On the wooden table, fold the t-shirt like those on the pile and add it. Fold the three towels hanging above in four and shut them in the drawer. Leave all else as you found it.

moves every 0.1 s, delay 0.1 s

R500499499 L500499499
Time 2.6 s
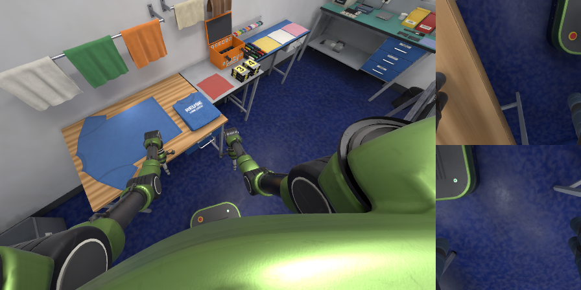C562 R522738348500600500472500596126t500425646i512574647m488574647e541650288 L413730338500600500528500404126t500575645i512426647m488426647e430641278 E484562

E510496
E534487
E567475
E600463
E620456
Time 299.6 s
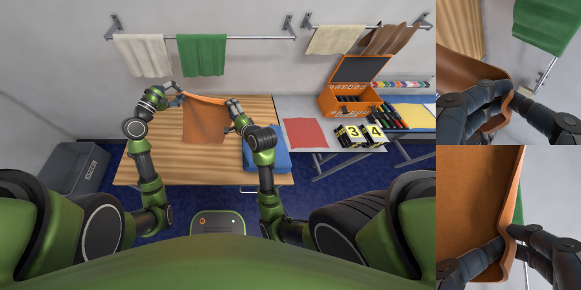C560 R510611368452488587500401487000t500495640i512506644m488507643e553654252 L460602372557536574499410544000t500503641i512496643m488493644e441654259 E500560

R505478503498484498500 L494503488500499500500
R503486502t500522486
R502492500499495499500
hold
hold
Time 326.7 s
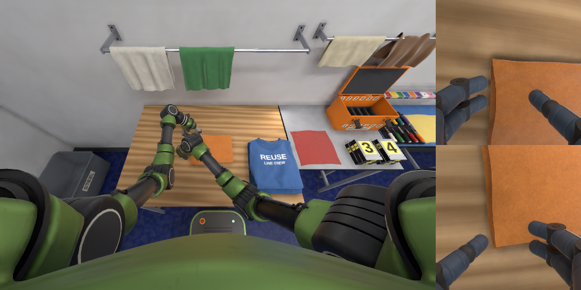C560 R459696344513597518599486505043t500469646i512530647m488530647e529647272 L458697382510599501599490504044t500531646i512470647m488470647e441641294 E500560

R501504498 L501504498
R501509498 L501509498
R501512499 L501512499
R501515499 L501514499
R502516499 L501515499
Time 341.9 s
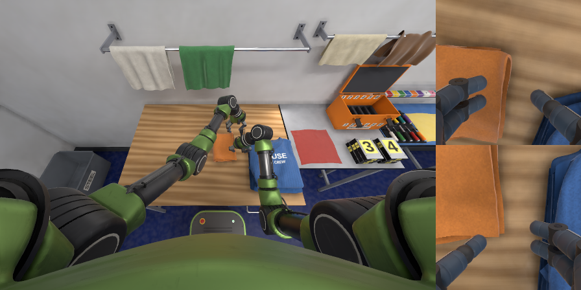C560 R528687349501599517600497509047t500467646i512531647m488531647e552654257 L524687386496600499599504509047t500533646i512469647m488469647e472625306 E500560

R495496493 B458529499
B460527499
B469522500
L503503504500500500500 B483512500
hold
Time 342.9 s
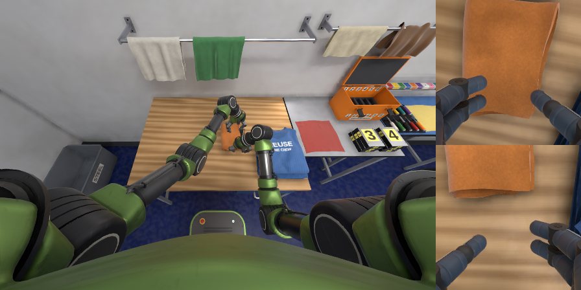C560 R529686349501598518600497509047t500467646i512531647m488531647e552654257 L525687387496600500600504509047t500533646i512469647m488469647e472625306 E500560

L498499498
hold
hold
hold
hold
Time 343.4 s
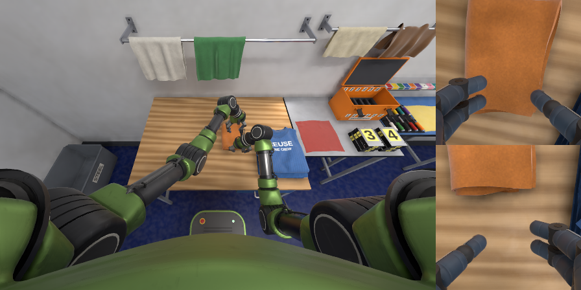C560 R529686350502598518600497509047t500467646i512531647m488531647e552654258 L525687387496600500600504509047t500533646i512469647m488469647e472625307 E500560

hold
R500497499503498500500t500499500i500501500m500501500 L491495498503503500500t500501500i500499500m500499500
R502495500505496501500t500498500i500502500m500502500 L483492499506506501500t500502500i500498500m500498500
R504492503509493503500 L471488501510510502500
R504488506512490504500t500498500i500502500m500502500 L463484501514514502500t500502500i500498500m500498500
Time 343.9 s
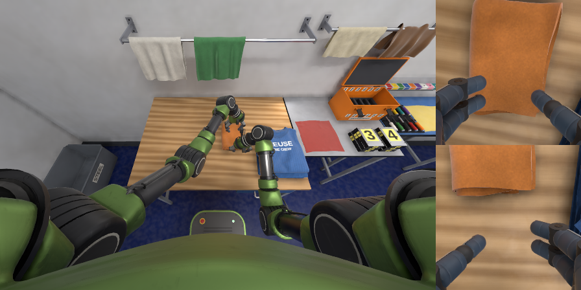C560 R530685350501598521599497511049t500466646i512532647m488532647e553654258 L522685387496600504600504506049t500534646i512468647m488468647e471627306 E500560

R504485510515488504500 L457481502516517502500
R504484513516488504500t500498500i500502500m500502500 L455479503517518502500t500502500i500498500m500498500
R503483517516488504500 L456478504518518503500
R502483520516487504500t500498500i500502500m500502500 L458479506518518503500t500502500i500498500m500498500
R502482522516487503500i500502500m500502500 L461479506518518504500i500498500m500498500
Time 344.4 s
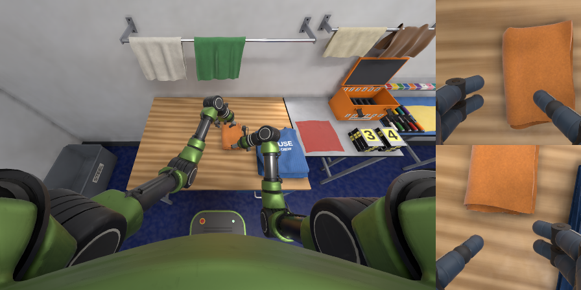C560 R531680355491592538597499526053t500464646i512534647m488534647e554654256 L506678390497596526599507485053t500536646i512466647m488466647e463636298 E500560

R501482522516487502500 L464480507517518504500
R500484519516487498500 L472483505517518506500
R499487515517486494500 L479487503517518508500
R499490512517486490500 L484490502517517510500
R499491511517486488500 L486491502516517511500
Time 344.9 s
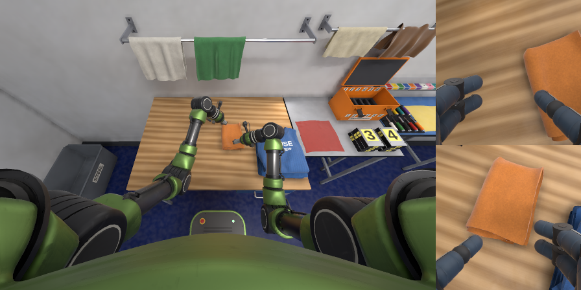C560 R531674364483582554590491542056t500463646i512536647m488536647e554654258 L495671392499588548591520465056t500537646i512464647m488464647e457641292 E500560

R498491512517486487500 L487491502516516511500
R498491514517486487500 L487491503516516511500
R497491516518486487500 L487491503517516511500
R497490517518486487500t500499500i500501500m500501500 L487492503517517511500t500501500i500499500m500499500
R497490517518486487500 L487492503517517511500
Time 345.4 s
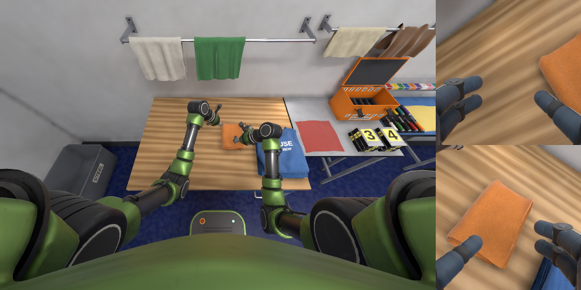C560 R531670370484570569578465553056t500463646i512536647m488536647e554654259 L490668394500575566578542453056t500537646i512464647m488464647e455644287 E500560

R497489517517486487500 L488491503517517511500
R497490518517486487500 L488491504516517511500
R497489519517486488500 L487491505517516511500
R497490520517486488500 L487492505517516511500
R497489520517486488500t500499500i500501500m500501500 L488491505517516511500i500499500m500499500
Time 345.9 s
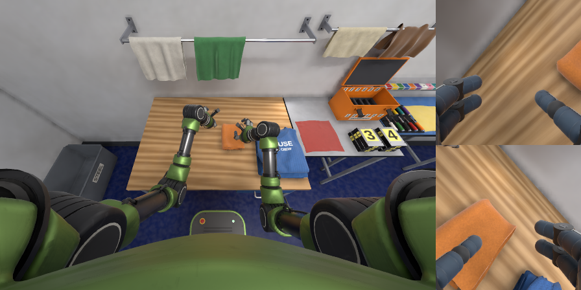C560 R530666377481556581559441555057t500462645i512536647m488537646e553654260 L485664397507559580559563449057t500538646i512464647m488464646e452647281 E500560

R497490520518486487500 L489492505516517511500
R497490520518486487500 L489492505516517511500
R497490520518486487500 L489492505517517511500
R497490520517487487500 L489493505517516511500t500501500
R497491520517487487500 L490493506517516511500
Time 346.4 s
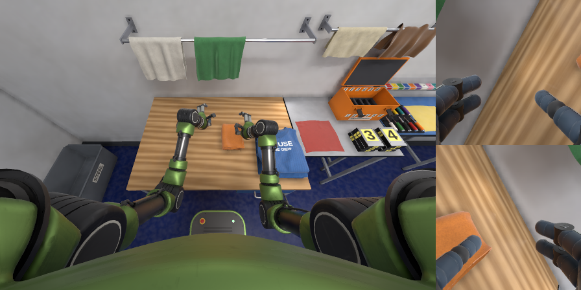C560 R528662386472540587538421548058t500462645i512537647m488537646e553653263 L481661399519542589537581454058t500538646i512463647m488463646e449649277 E500560

R498492520517487487500 L490494506517516511500
R498493519517486487500 L491495506517517511500
R498493518517486487500 L492495506517517511500
R498493517517486487500 L493495506517517511500
R498494517518487488500t500499500i500501500m500501500 L493495507517516511500i500499500m500499500
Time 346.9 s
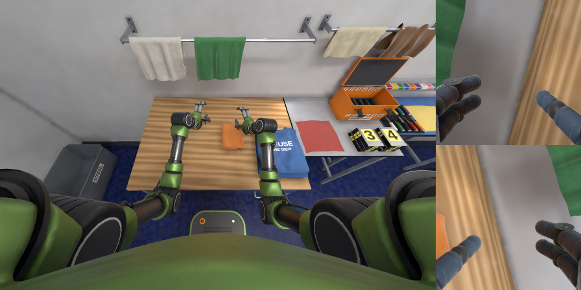C560 R527659394462525589515407533058t500462645i512537647m488537646e553652266 L478659402534526590515593468059t500539646i512463647m488463646e447650274 E500560

R498494520519489489500 L494496509518513510500
R497494524520491491500 L494496511520510508500
R496493530522495494500 L494496515522506505500
R495493534524497497500 L494495519524503503500
R494493536526499499500 L494496522525501501500
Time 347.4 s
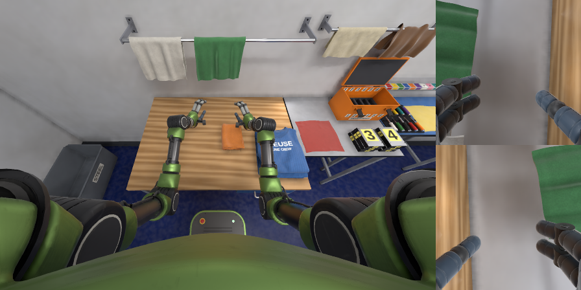C560 R525657403452508588500400509060t500461645i512538646m488538646e554652270 L476657407546507589501600492059t500539646i512462647m488462646e445650274 E500560

R493494536526500500500 L494497524526500500500
R493494535526501500500 L495497525526500500500
R494496532525501500500 L496498525525500500500
R495497526522501500500 L497499522522500500500
R497499519518501501500 L497500518518499500500
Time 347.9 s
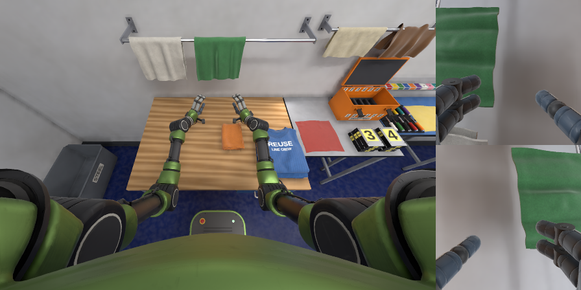C560 R523654417451478584500403475060t500461645i512538646m488538646e553649278 L475655416547478585500597525059t500539646i512462647m488462646e445649277 E500560

R499499511 L497500511
R500499505506501500500
hold
hold
hold
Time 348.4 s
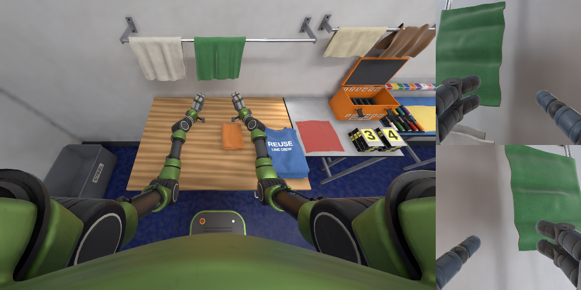C560 R522654421452467581500407463060t500461645i512538646m488538646e553647282 L474655420546467582500593537059t500539646i512462647m488462646e445647281 E500560

hold
R500497502501500500500 L500497502501500500500
R501494505502500500500t500501500i500499500m500499500 L500495506502500500500i500501500
R501489510503500500500 L499491510503500500500
R502486513504500500500 L499488514504500500500t500499500m500501500
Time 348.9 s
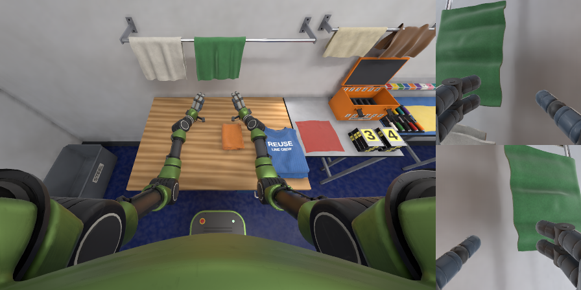C560 R522653422452466581500408462059t500461645i512538646m488538646e552647283 L474654421546466582500592538059t500539646i512462647m488462646e445647282 E500560

R502484516504500500500 L498486517505500500500
R502484517505500500500t500501500 L498486518505500500500
R502483518505500500500 L498485519505500500500
R502483517505500500500 L498485518505500500500t500499500
R502482517506500500500t500505500i500496500m500496500 L498485519506500500500t500495500i500504500m500503500
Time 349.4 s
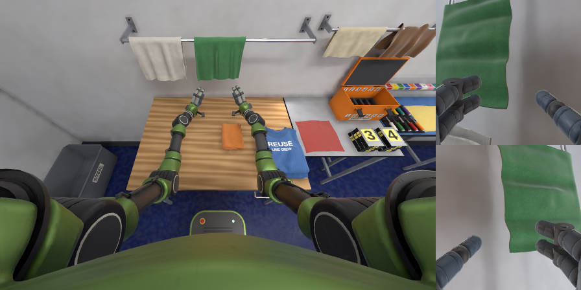C560 R523647428452461579500410456058t500462645i512537647m488537646e553644289 L473649428547461580500590544058t500538646i512463647m488463646e445644289 E500560

R502482517506500500500t500502500i500498500m500498500 L498485518506500500500t500499500i500502500m500502500
R502483518507500500500t500507499i500495500m500495500 L498485519507499500500t500494499i500505500m500505500
R502484519507500500500t500501500i500499500m500499500 L499485519507499500500t500499500i500501500m500501500
R501485519508500500500t500499500 L499486520507500500500t500501500
R501486520508501500500t500499500i500499500m500499500 L500487520508500500500t500501500i500501500m500501500
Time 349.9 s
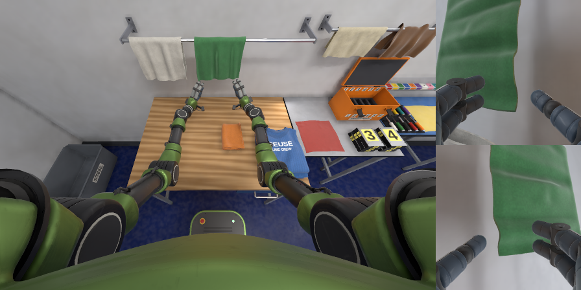C560 R523641435452455575500414448049t500467645i512534647m488534647e553639297 L473644436546454576500586552050t500533645i512466647m488466647e445639298 E500560

R500487520508500500500i500499500m500499500 L500488521508500500500i500501500
R500487520508500500500i500499500m500499500 L500487520508500500500m500501500
R500484515507500500500t500506499i500496499m500496499 L499484515507499501500t500493499i500505499m500505499
R501480509t500503500i500497500m500497500 L499480508t500497500i500503500m500503500
R501476501503501500500t500510498i500492499m500492499 L499477500503499500500t500490498i500508499m500508499
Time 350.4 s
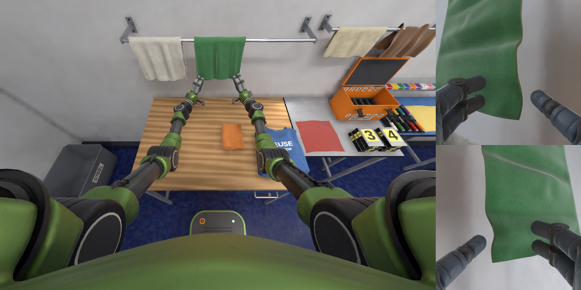C560 R523636443452447570501420440045t500469645i512531646m488531646e553631308 L473639443546447571500580560045t500531645i512469646m488469646e445629309 E500560

R500475495t500500501i500498501m500498501 L500475495502500500500t500500501i500501501m500502501
R500479491t500506499i500495499m500495499 L500479491t500495499i500504499m500504499
R500485489t500497501i500502500m500502500 L500484489t500503501i500498500m500498500
R500491491 L500491491
Lm500498501
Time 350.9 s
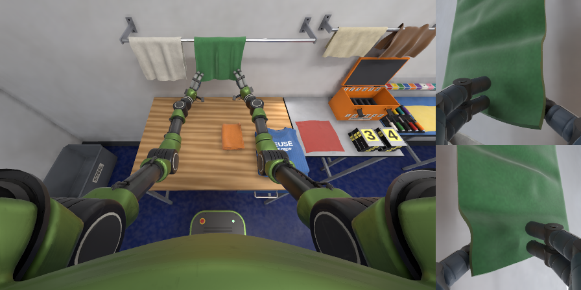C560 R523629442452446569500421438037t500473645i512527646m488527646e552633307 L472632442546446570499579562038t500528645i512473646m488473646e445631307 E500560

Rm500501501
L500498497
hold
hold
hold
hold
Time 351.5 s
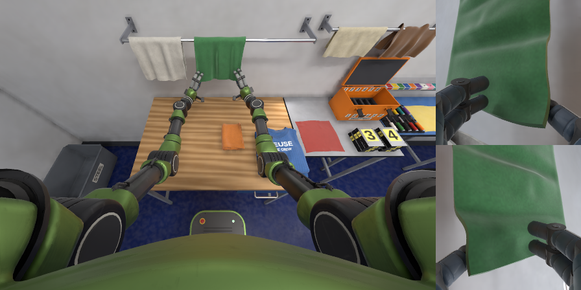C560 R523628441452446569500421438041t500470645i512529646m488529647e552634305 L472632441546446570499579562042t500530645i512471646m488471647e445633306 E500560

hold
R500498498
R500497498 L501497498
hold
hold
L500498497
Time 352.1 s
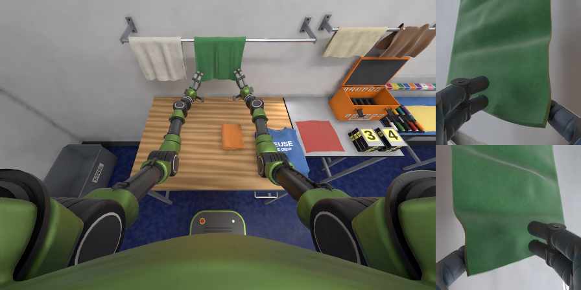C560 R523628441452446569500421438041t500470645i512529646m488529647e552634305 L473631441546446570499579562042t500530645i512471646m488471647e445633305 E500560

hold
hold
hold
R500500498t500502500i500499500m500497499 L500499499t500497499i500501500m500503499
Rt500511498i500492499m500491498 L500500499t500489497i500508499m500509498
R500502499t500504501i500496501m500496500 L500501499t500496500i500504500m500504500
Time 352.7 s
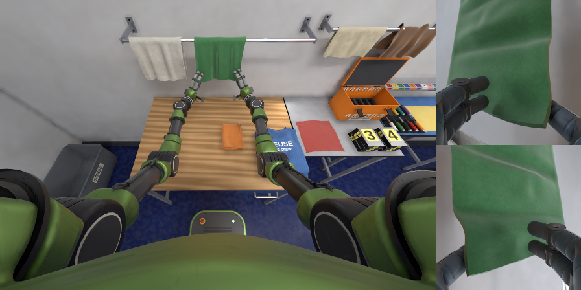C560 R523628441452446569500421438039t500472645i512528646m488528646e552634305 L473631441546446570499579562039t500528645i512472646m488472646e445633305 E500560

Rt500503501i500496501m500496501 L500502499t500498502i500504501m500504501
R500502499t500501500i500499500m500499500 L500502499t500501501i500501500m500500501
R500502499t500512496i500491498m500491498 L500502499t500485495i500512497m500512497
R500502499t500502500i500498500m500498500 L500502499t500498500i500502500m500501500
R500502500t500510497i500492498m500492498 L500502499t500488496i500509498m500510497
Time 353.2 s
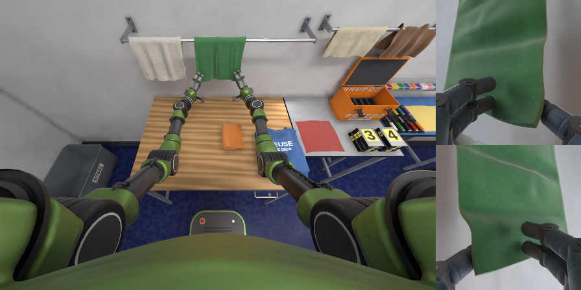C560 R523629441452446569500421438020t500482644i512520646m488519645e552633305 L473633441546446570499579562019t500517643i512481645m488482645e445632306 E500560

R500502500t500499502i500499501m500500501 L500502499t500479491i500517494m500518494
R500501500t500506499i500495499m500495499 L500502500t500471483i500524489m500525489
R500501500t500517492i500486495m500486495 L500502500t500478487i500520491m500520491
R500502500t500529483i500475489m500475489 L500501501t500482490i500518493m500517493
R500502500t500525485i500478490m500478490 L500501500
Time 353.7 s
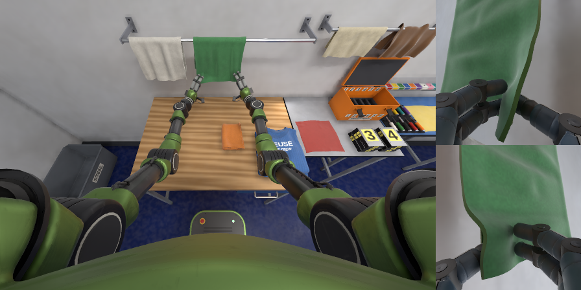C560 R523630442452446569500421438000t500493641i512511643m488510643e552633306 L473634442546445570499579562000t500504638i512490642m488493642e445631307 E500560

R499501501 L500501501
R499501501 Lt500480488i500519491m500517491
R499500501i500482492m500480491 L500500501t500480488
hold
hold
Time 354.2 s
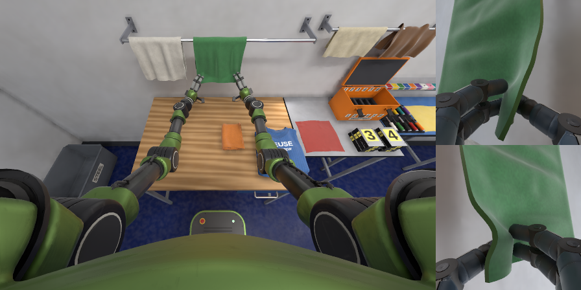C560 R523632443452446569500421438000t500494640i512509643m488510644e552631308 L473635443546446570499579562000t500505639i512491643m488494643e445630309 E500560

R500499499 Lm500518491
Rt500522487
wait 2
Ri500481491m500480490
Li500520491
hold
Lt500479488
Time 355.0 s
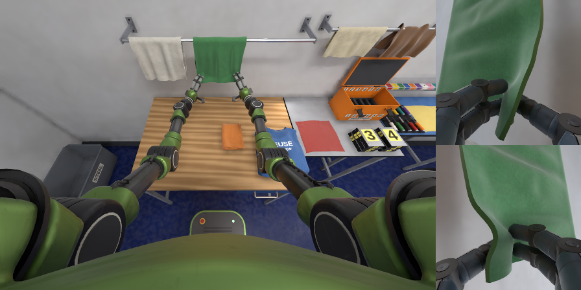C560 R523632443452446569500421438000t500493641i512509643m488510644e552631308 L473635443546446570499579562000t500505640i512491644m488494644e445629309 E500560

hold
Li500520490
Lm500519490
Lt500478487i500521490
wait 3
R499495493499499500500 L501495493499500500500t500478486i500522489
R500492488498499500500 L501491487497500500500
R500487479496499500500 L501486478496500500500
R500482472494500500500 L499481471494500500500
R500480467493500500500 L498478466494500500500
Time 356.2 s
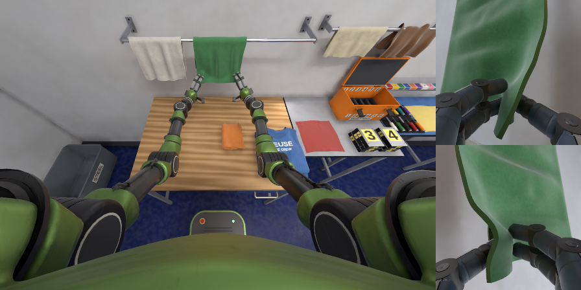C560 R523630440451448570501420440000t500493641i512509643m488510644e553634305 L473633440547448571500580559000t500504640i512491644m488493644e445633305 E500560

R501479466493501500500 L498476464493500500500
R502479466494501500500 L498477464493499500500
R502480466494501500500 L498477465493499500500
R501480466494500500500 L498478465494499500500
R501479466494500500500 L498477465494500500500
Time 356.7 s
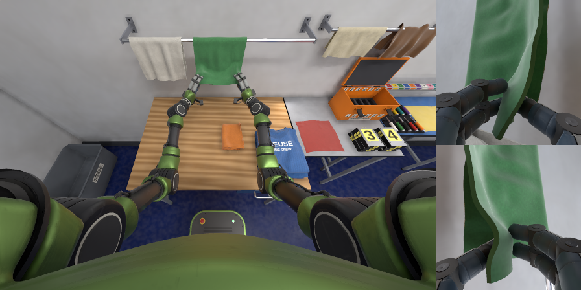C560 R523623428452454575500415448000t500493641i512509643m488510644e553643292 L473625427547455576499586551000t500504640i512491644m488493644e445643291 E500560

R501478465494500501500 L499477465494500500500
R501478465494500501500 L499477465494500500500
R501479465494500500500 L499477465494500499500
R501479465494500500500 L499477465494500499500
R501479465494500500500 L499477465494500500500
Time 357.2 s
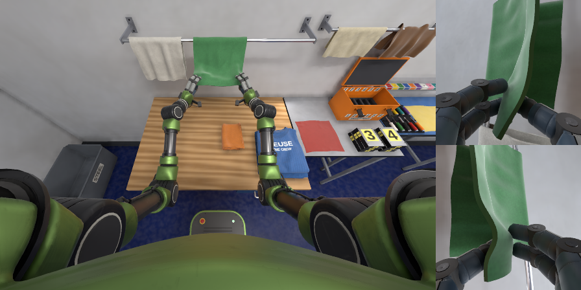C560 R524615415452461579500410456000t500493641i512508643m488510644e553648282 L472617414546461580500590544000t500504640i512491644m488493644e444648280 E500560

R501479464494500500500 L500477465494500500500
R501479464494500500500t500523486 L500478465494500500500
R500479464494500500500 L500478464494500500500
R500480464494500500500 L499478464495500500500
R500480464495500500500 L499479464495500500500
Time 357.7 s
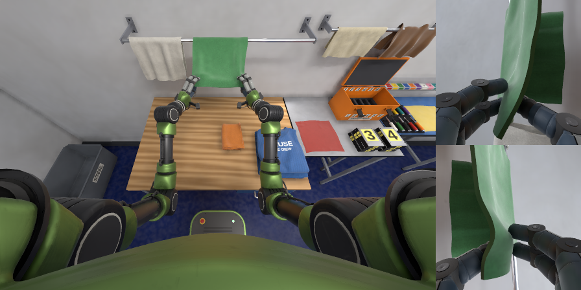C560 R524607402452468582500407463000t500493641i512508643m488510644e553650274 L472608401546468583500593536000t500504640i512491644m488494644e444650273 E500560

R500481464495499500500 L499479464495500500500
R500481464496499500500 L500479464496500500500
R500481464496499500500 L500479464496500500500
R500481464496500500500 L500479464496501500500
R500482463495500500500 L499481463495501500500
